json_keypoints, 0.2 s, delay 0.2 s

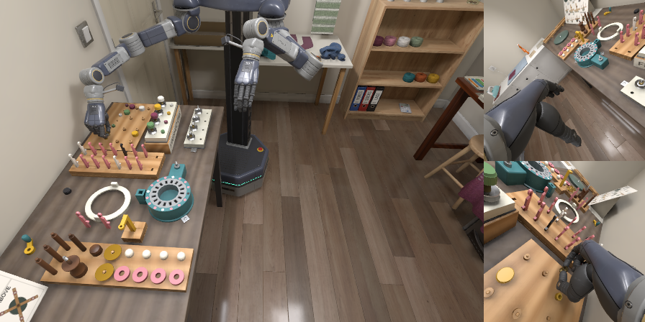R 708 -341 911, 0 0 -100, 93 38 0, 1, tips 18 34 106, 18 57 108, 6 44 67, -10 40 60, -21 39 54. L 560 204 1097, 0 0 -100, -100 0 0, 96, tips 15 12 123, 21 -106 124, 4 -106 125, -13 -107 122, -28 -104 102. Base. Camera 1361 421 1629, -67 -18 -72, -27 96 1
{"right": {"points": [707.4, -340.5, 1031.4, 697.7, -344.9, 911.4, 717.6, -336.8, 911.4], "thumb": [18.2, 33.9, 106.1], "index": [18.4, 57.1, 108.2], "middle": [6.5, 43.7, 67.0], "ring": [-9.7, 40.0, 59.9], "little": [-21.1, 39.4, 54.3]}, "left": {"points": [559.9, 203.6, 1217.0, 501.6, 203.6, 1097.2, 617.6, 203.6, 1096.9], "thumb": [15.1, 12.0, 123.1], "index": [21.1, -105.7, 124.2], "middle": [4.0, -106.2, 125.3], "ring": [-12.5, -106.9, 121.5], "little": [-28.1, -104.4, 102.2]}, "base": [0.0, 0.0, 0.000]}

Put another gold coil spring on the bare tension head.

{"right": {"points": [674.7, -299.8, 1098.7, 665.6, -303.8, 978.7, 684.2, -296.4, 978.7], "thumb": [18.3, 36.9, 104.8], "index": [19.4, 53.4, 106.6], "middle": [6.5, 44.7, 64.3], "ring": [-9.7, 41.3, 58.0], "little": [-21.0, 40.8, 52.7]}, "left": {"points": [559.8, 203.6, 1217.1, 501.5, 203.6, 1097.2, 617.5, 203.6, 1096.9]}, "base": [0.0, 0.1, 0.000]}
